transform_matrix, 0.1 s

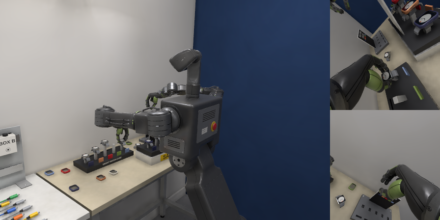R 538 -311 286, 37 0 -93, 93 0 37, 16, tips 15 31 125, 24 62 125, 6 62 125, -10 40 66, -22 39 59. L 573 -79 98, 10 -3 -99, 2 100 -2, 28, tips 15 -24 124, 24 -67 126, 6 -68 125, -10 -43 56, -22 -42 51. Base. Camera -532 947 657, 58 -78 -23, -80 -60 3
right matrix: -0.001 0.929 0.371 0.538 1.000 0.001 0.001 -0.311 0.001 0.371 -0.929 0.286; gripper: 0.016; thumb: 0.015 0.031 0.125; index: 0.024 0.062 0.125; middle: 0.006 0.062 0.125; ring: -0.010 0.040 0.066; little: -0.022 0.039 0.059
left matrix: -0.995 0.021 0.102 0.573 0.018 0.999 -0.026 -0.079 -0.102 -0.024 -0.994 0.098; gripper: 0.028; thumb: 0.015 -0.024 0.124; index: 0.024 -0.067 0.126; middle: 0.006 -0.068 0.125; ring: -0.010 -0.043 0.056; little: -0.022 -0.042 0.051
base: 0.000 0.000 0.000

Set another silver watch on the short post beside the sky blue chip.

right matrix: -0.001 0.929 0.371 0.538 1.000 0.001 0.001 -0.311 0.000 0.371 -0.929 0.286; little: -0.021 0.039 0.060
left matrix: -0.996 0.021 0.091 0.572 0.019 1.000 -0.018 -0.079 -0.091 -0.016 -0.996 0.096; gripper: 0.013; thumb: 0.016 -0.037 0.122; index: 0.023 -0.060 0.124; middle: 0.006 -0.063 0.123; ring: -0.010 -0.044 0.055; little: -0.021 -0.042 0.051
